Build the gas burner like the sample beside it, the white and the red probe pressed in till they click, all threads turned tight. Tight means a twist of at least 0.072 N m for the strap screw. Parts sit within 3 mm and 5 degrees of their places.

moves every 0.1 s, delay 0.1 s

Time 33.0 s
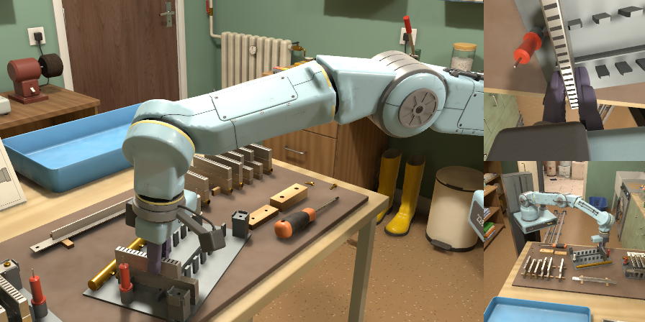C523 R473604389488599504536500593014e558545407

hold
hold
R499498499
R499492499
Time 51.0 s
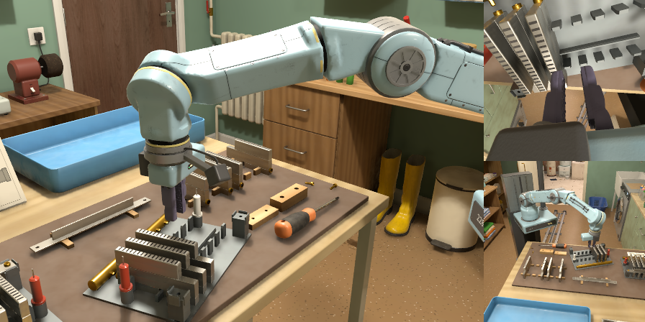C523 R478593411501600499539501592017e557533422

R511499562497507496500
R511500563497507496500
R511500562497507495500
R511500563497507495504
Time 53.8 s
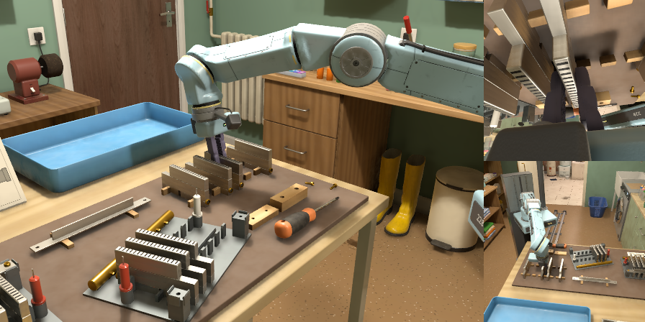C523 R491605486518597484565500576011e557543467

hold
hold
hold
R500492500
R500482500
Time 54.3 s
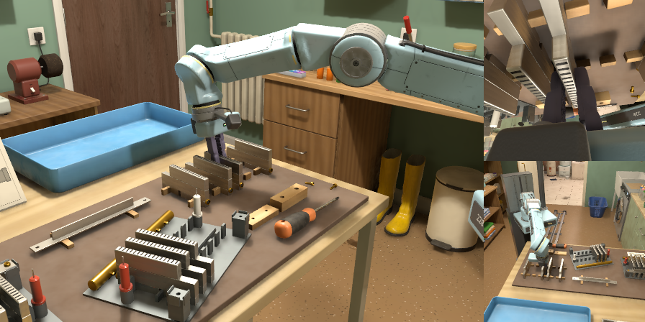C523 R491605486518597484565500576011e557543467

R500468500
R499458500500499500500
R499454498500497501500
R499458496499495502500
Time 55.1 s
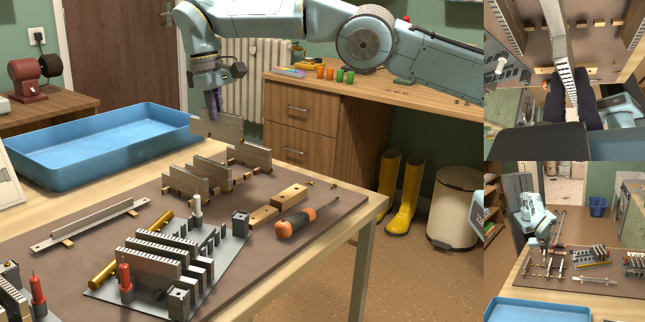C523 R490578482515598486548505588011e560532464

R495502468498458510500
R495502467499458510500
R494503467500457510500
R495503467501457509500e507483491
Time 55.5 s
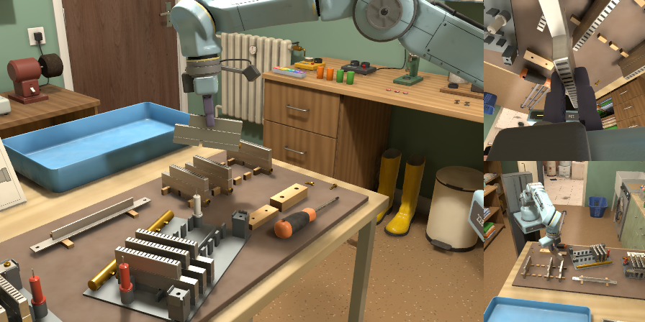C523 R488577468508599490487511599011e563520457

R495502468501457508500
R495502468502457508500
R495503467503458508500
R495502467503457507500
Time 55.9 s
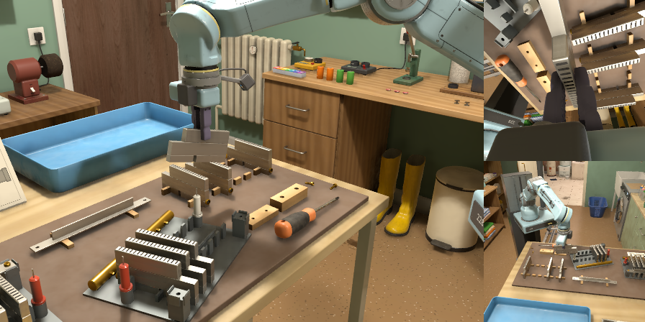C523 R486579453500600496427503569011e566514452

R495502468504457506500
R495503467506457506500
R495503467507457505500
R495503467507456505500
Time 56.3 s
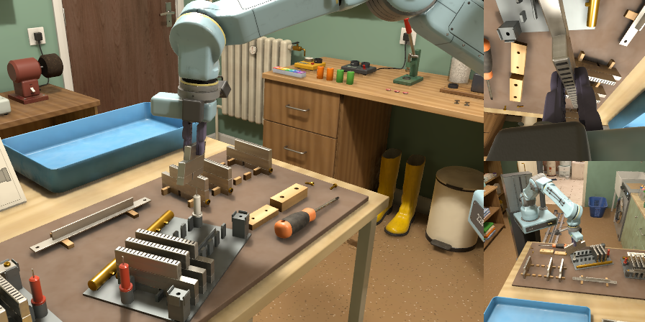C523 R484580439492600500401492509011e567512447

R495503468508457504500
R495502467509457503500
R495503466510457503500
R495504468510459503500
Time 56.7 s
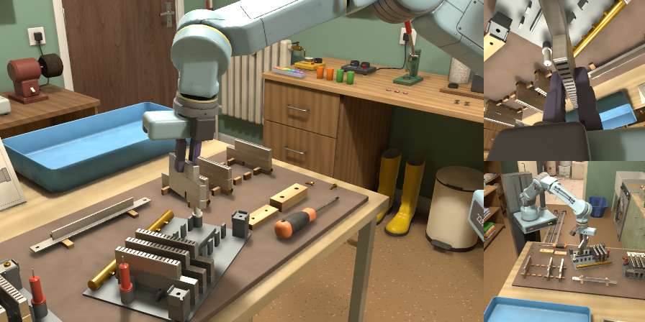C523 R482581424484599505417489445011e566512441

R496509474509465502500
R497515479508472501500
R498523488505484500500
R499527494502493500500
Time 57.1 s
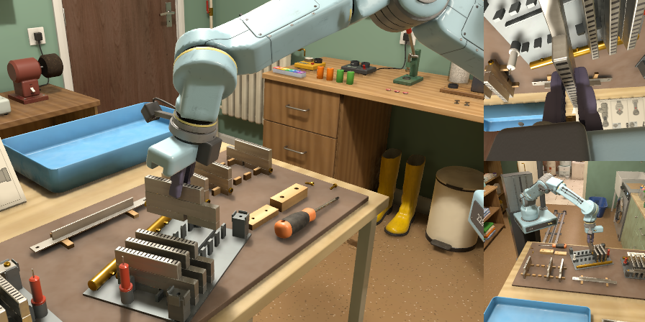C523 R480585412477597509458498409011e565514435

R500523499
R501515500
hold
R500502501
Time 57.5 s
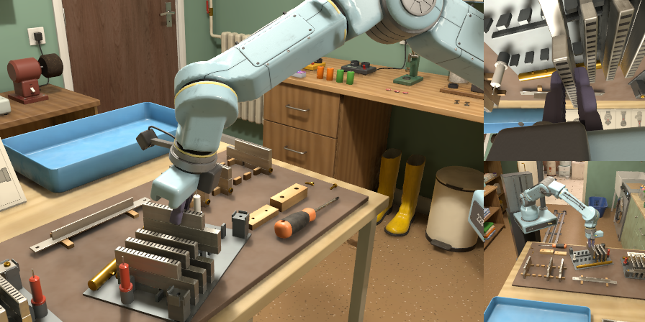C523 R480595411476597509464500407011e563518435

hold
hold
R500501500
R500504501
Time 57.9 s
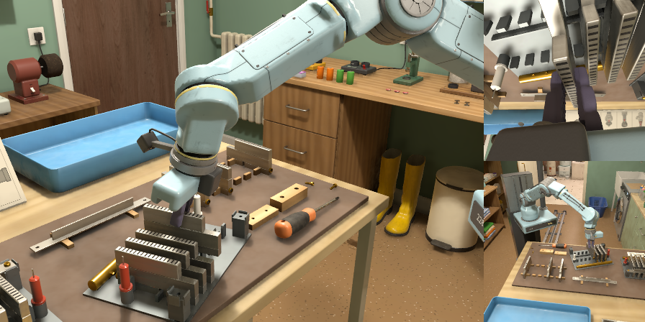C523 R480596411476597509464500407011e562518435

R500509501
R500512500
R501514500
R500515500
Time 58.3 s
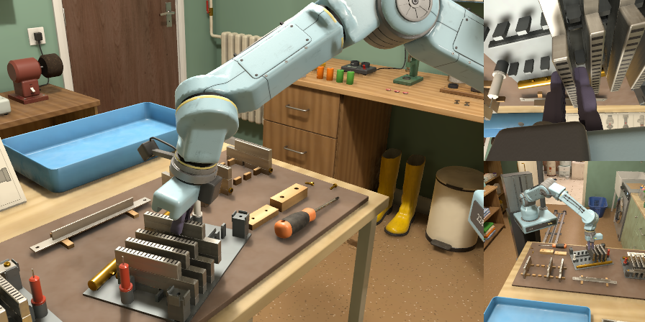C523 R480600411477597509464500407011e562520435

R500511500
R500504500
hold
R500501501
hold
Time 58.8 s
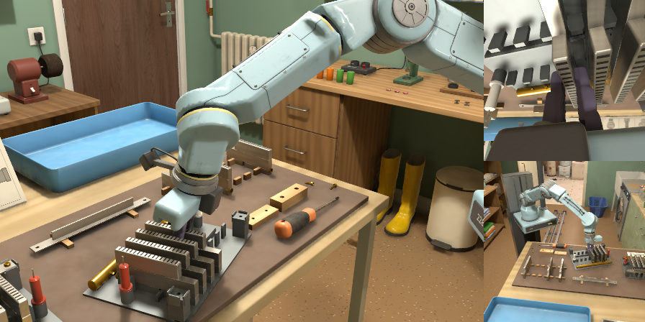C523 R480604411476597509464500407011e561522435

hold
R500501500501500500510
R500501500500500500503
R500500500500500500500
R500499501
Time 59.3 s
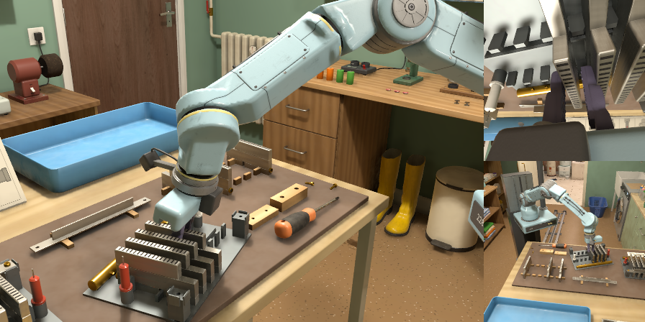C523 R480604411476597509464500407017e561522435

R500493501
R500484501
R499480505500501500500
R499482514500502500500
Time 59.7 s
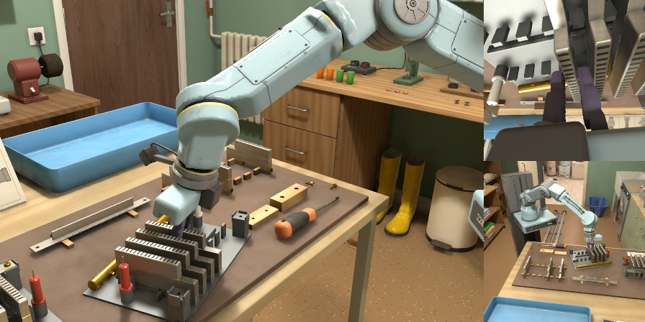C523 R480600411476597509464500407014e562520435

R497488529500504500500
R496493544500507500500
R495498553500508499500
R495499557500509499500
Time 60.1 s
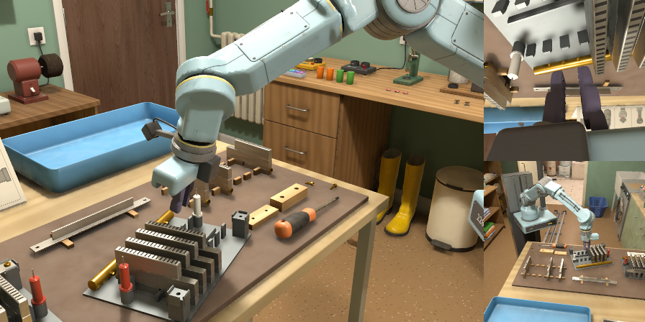C523 R479595424477597511458500409014e563517441

R495500557500509500507
R495500558500509500500
R495501559500509500500
R495501556500509501500
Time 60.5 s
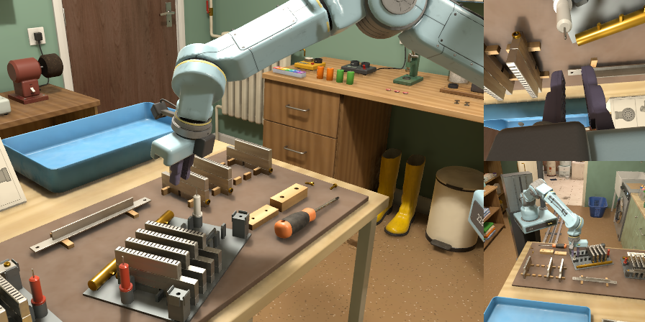C523 R476594449479597514446500416021e563519453

R495501550500508501500
R496503536500506500500
R498505520
R500508509
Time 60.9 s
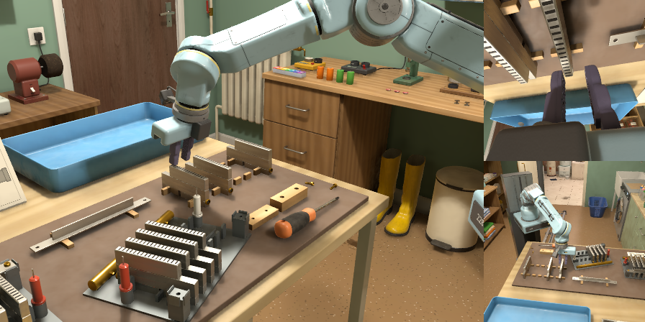C523 R474595470481597516436500423021e562525461

R500506502
hold
hold
R500500500
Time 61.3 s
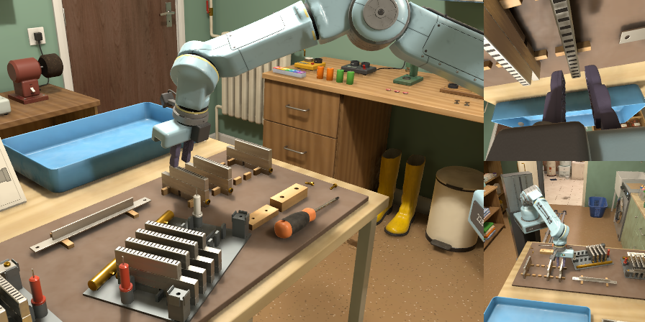C523 R474598473481597516436500423021e562526462

hold
R499507499500501500500
R498519498
R498521497
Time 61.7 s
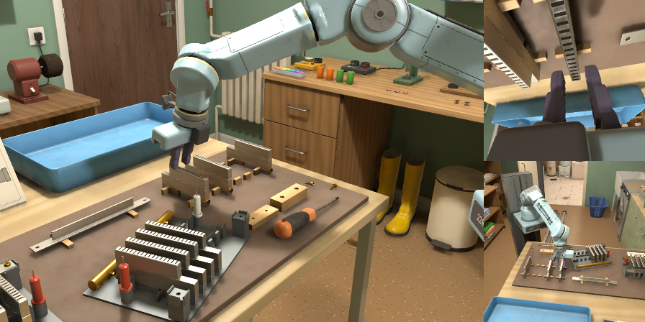C523 R473600472481597516435500424021e561527462

R499512499
R500503500
R500501500
hold
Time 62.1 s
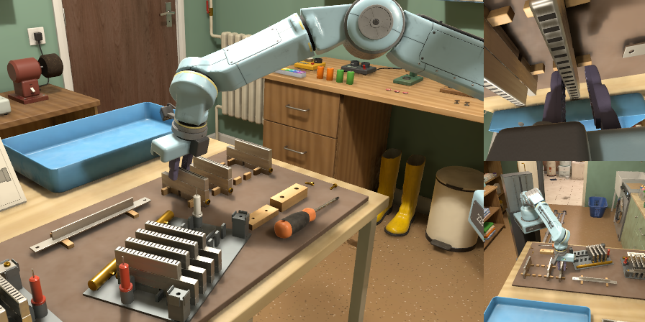C523 R473605472481597516435500424021e560530462

R500500500500500500479
hold
R500500500
hold
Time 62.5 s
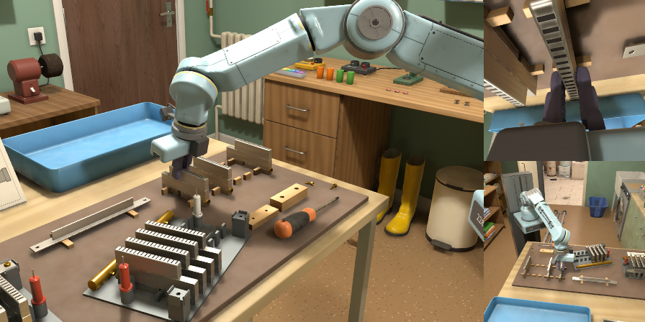C523 R473605472481597516435500424012e560530462

hold
hold
hold
hold
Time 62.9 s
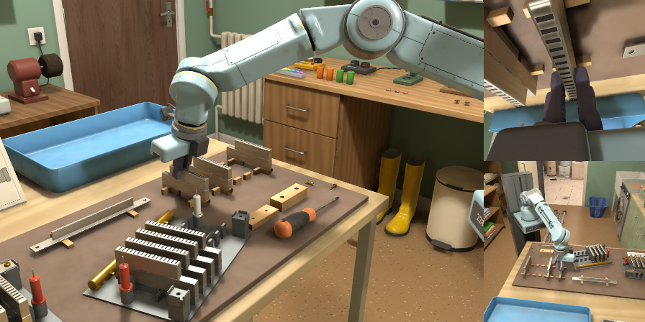C523 R473605472481597516435500424011e560530462

R500492500
R500483500
R500470499e505489501
R500463498499503500500
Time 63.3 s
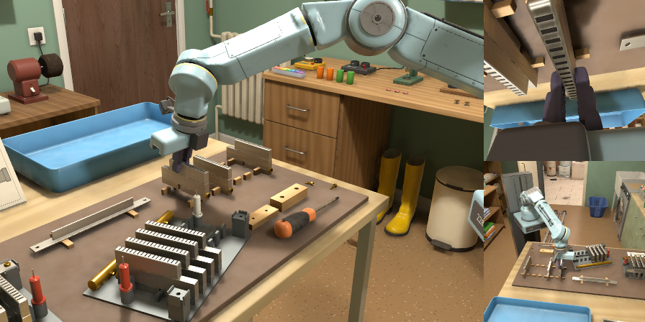C523 R473600472481597516435500424011e561528462

R501464493497510500500
R503473486495518500500
R504483479494528500500
R505491474492536499500
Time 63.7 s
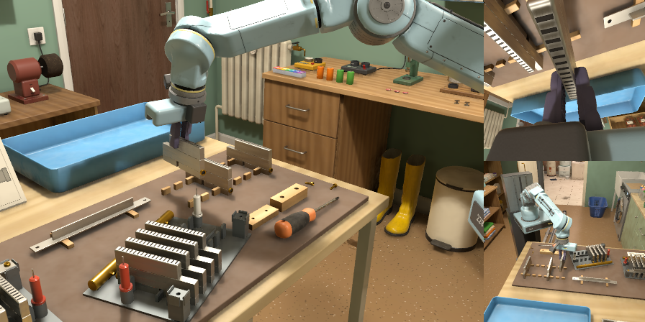C523 R474586468484598514421496439011e563523460

R505495470492540499500
R506496470493541498500
R506495469493542498500
R506497469494541497500
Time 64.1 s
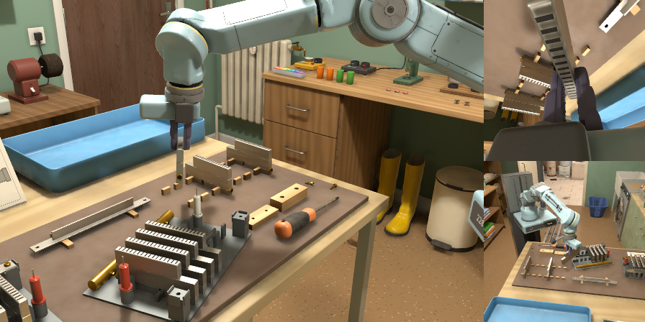C523 R477583454493599509400493497011e561523451

R506497470496541496500
R506496469496543496500
R506497470497542496500
R506497471498541495500
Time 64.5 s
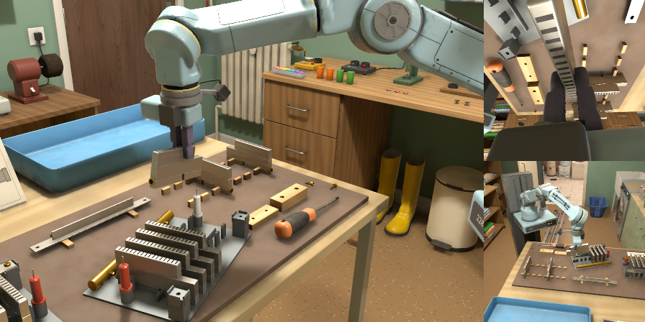C523 R479582441502600503418500557011e559525443

R506497469499542494500
R506496469500542493500
R506496470502541492500
R505497470502541492500
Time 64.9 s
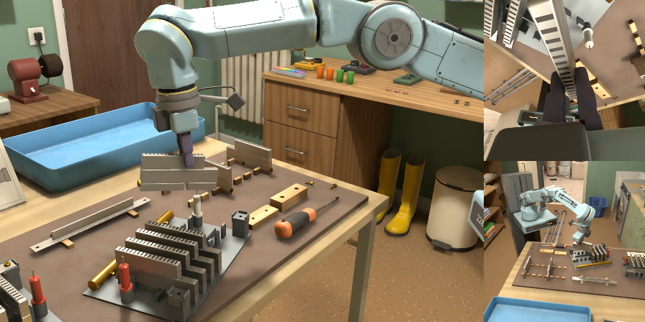C523 R482580427512599497470506595011e558529435

R505500472503538493500
R505503476503534493500
R504512481502526494500
R503521488502517496500
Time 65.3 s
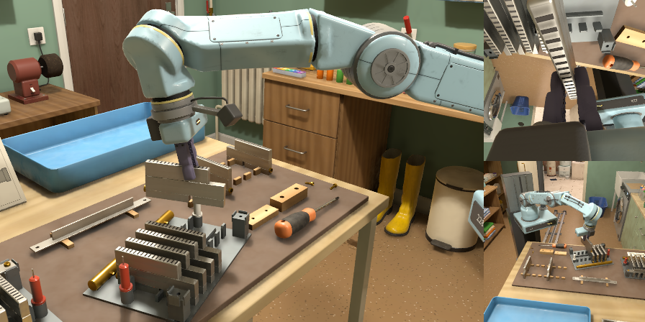C523 R484581415520598492525503597011e555537428

R502527494501509498500
R501530498
R500524501
R500514501500500500500
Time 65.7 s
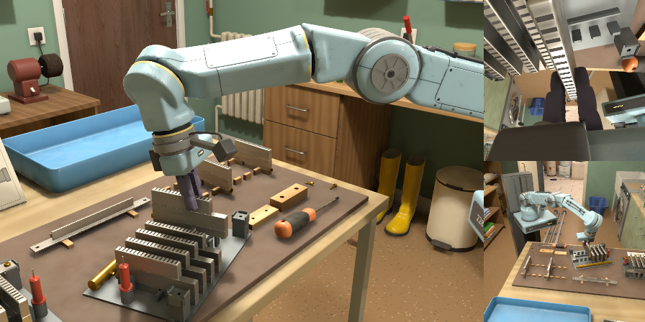C523 R485593413522597491536501593011e555539426

R500506500
R500502500
R500500500
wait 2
R500502500
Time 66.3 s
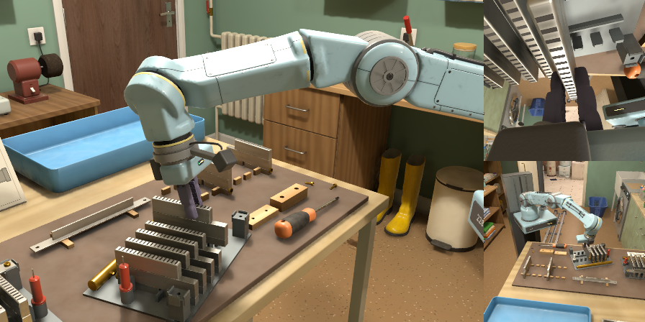C523 R485596413522597491536501593011e555540426

R500504500
R500508500
R501512500
R500515500
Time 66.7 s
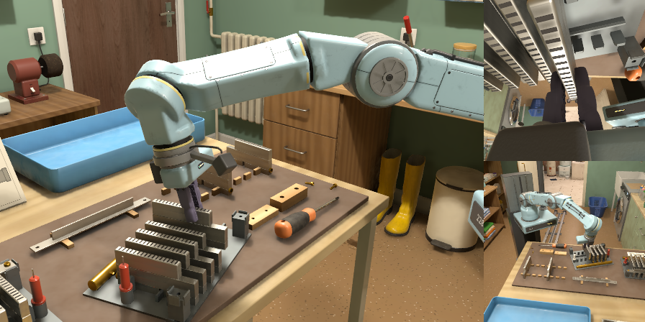C523 R485598413522597491536501593011e555541426

R500514500
R500510500
R500504500
hold
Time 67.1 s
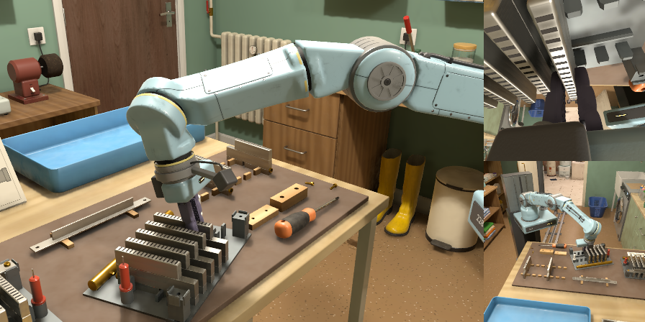C523 R485604413522597491536501593011e554542426

hold
R500501500500500501510
R500501500500500500503
R500500500
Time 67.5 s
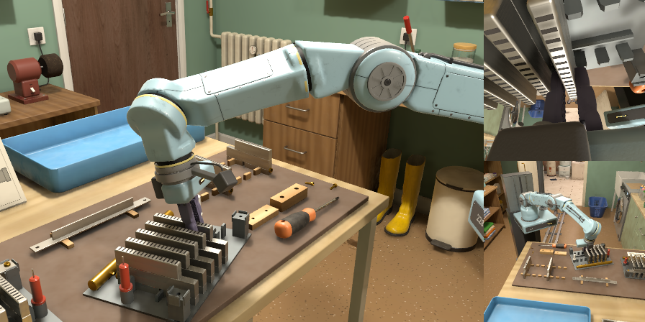C523 R485604413521597491536501593012e554542427

R500498499
R500491499
R499481500
R500476506
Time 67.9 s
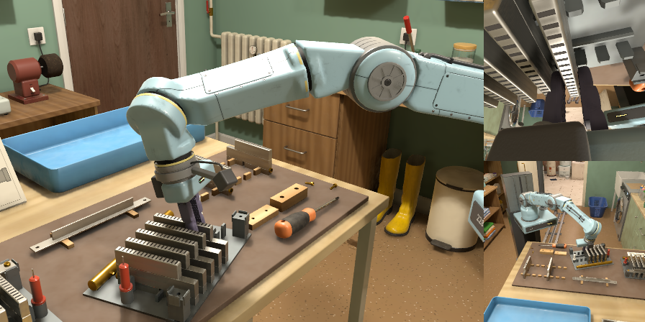C523 R485602413522597491536501593014e554542426

R501477516500502500500
R502484531500505500500
R502491546500507500500
R503495555500508500500
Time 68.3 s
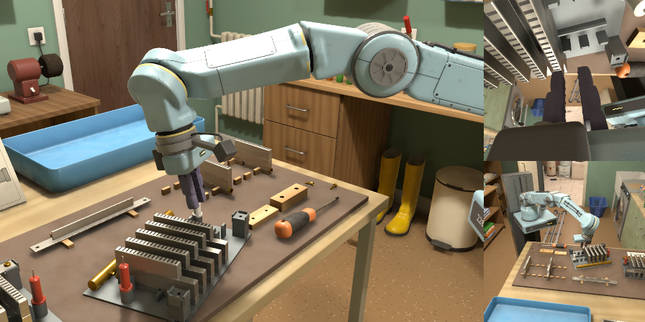C523 R485593420521597490540500592014e555536430

R503497558500509500500
R503498559500509500507e503496537
R503499560500509500500
R503499560500509500500
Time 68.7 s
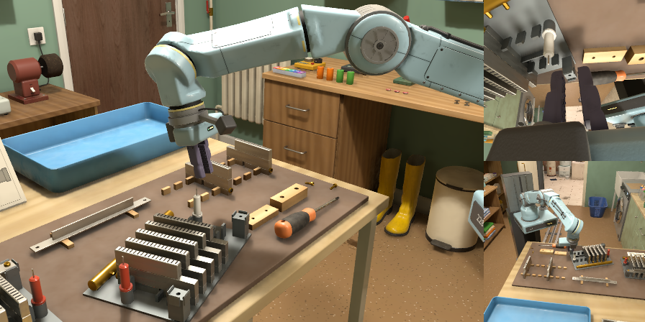C523 R486591445520597488551501586016e557532445

R503499557500508500500
R503501549500507500500
R502507538500506500500
R501512523500504500500
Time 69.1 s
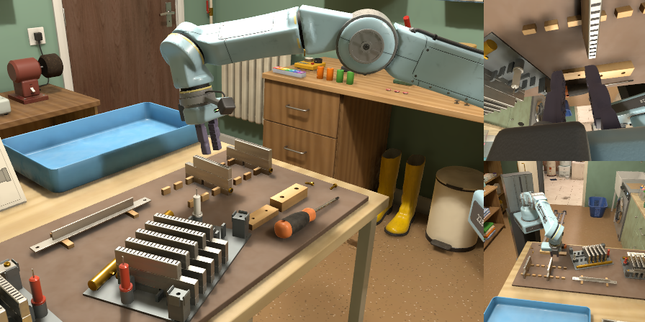C523 R487591470518597485562501579021e557536459

R500517510
R500514502
R500508499
hold
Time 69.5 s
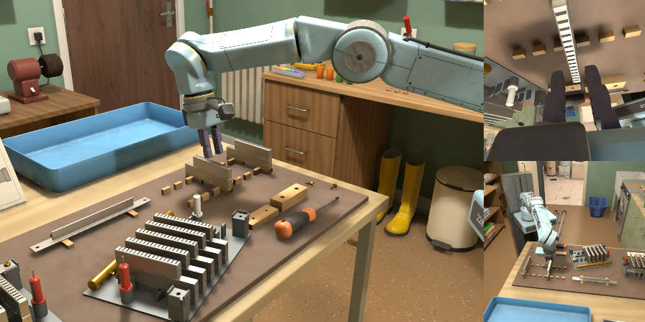C523 R488597476518597484564501576021e557540463

hold
hold
R501512502
R502523503
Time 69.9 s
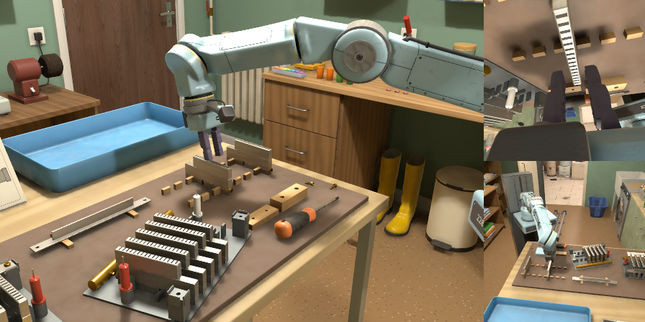C523 R488598476517597484564501577021e557540463

R502519502
R501507501
hold
R500500500500500500479
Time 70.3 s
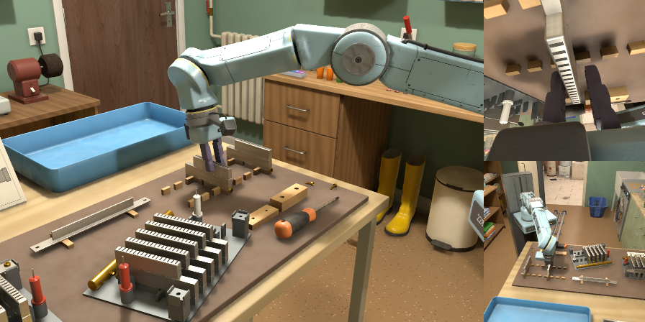C523 R488605477517597484564501577021e557542464

hold
hold
hold
hold
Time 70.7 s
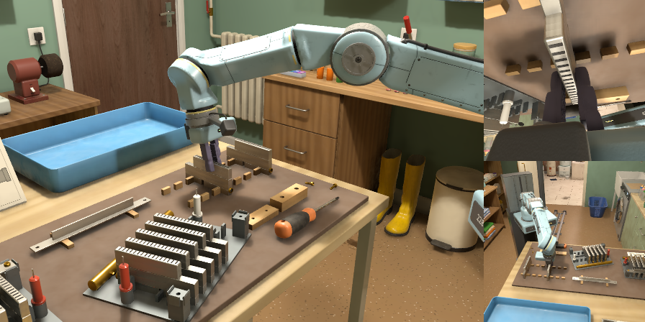C523 R488605477517597484564501576011e557542464

hold
hold
hold
R500492500
R500482500
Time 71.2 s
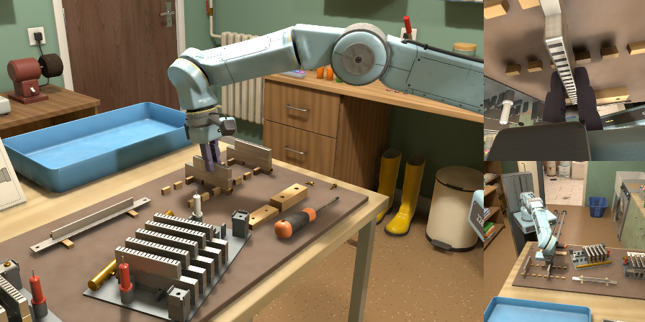C523 R488605477517597484564501577011e557542464

R500470499500498500500
R499463497500495501500
R498469492499486504500
R498478487498475507500
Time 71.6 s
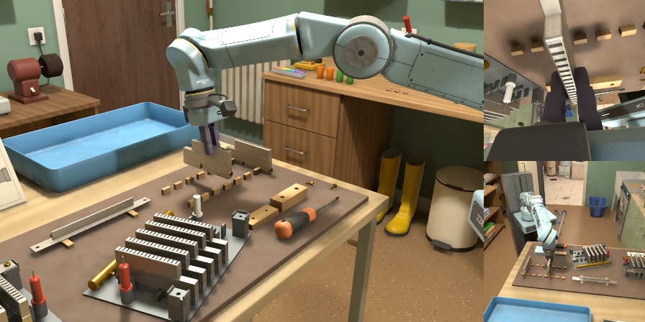C523 R488593477517597485562501579011e558538463

R498488481497466509500
R497494478497460510500
R496497477498457510500
R496497477499456510500
